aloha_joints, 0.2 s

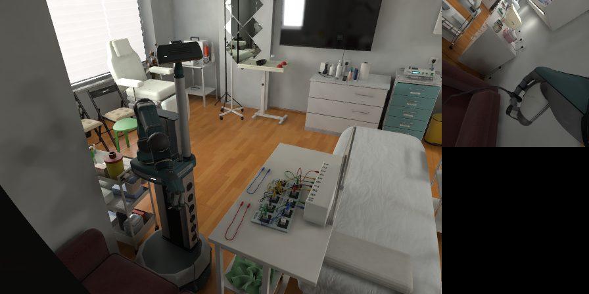R joints -53 29 67 37 -19, 481 557 1253, 28 4 -96, 37 92 14, 2, tips 18 34 106, 19 57 107, 6 45 62. Torso joints 676. Base. Camera 1021 1097 1915, -73 -47 -49, -53 85 -3
[-0.919, 0.501, 1.170, 0.650, -0.340, 0.02, 0.018, 0.034, 0.106, 0.019, 0.057, 0.107, 0.006, 0.045, 0.062, 0.676, 0.000, 0.000, 0.000]

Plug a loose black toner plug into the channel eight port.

[-0.919, 0.502, 1.181, 0.638, -0.339, 0.00, 0.018, 0.040, 0.104, 0.019, 0.052, 0.104, 0.006, 0.045, 0.062, 0.699, 0.000, 0.000, 0.000]
